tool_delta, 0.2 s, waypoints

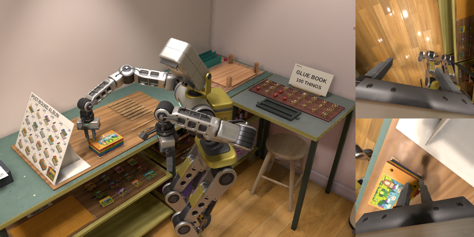R -471 1104 1543, 0 100 0, -100 0 -1, 23. L -54 856 1065, 0 100 0, -25 0 97, 110. Base. Camera 1185, -1 54 84, 100 1 0

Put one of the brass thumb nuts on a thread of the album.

R500500501500500534495 L500500500 B500500500
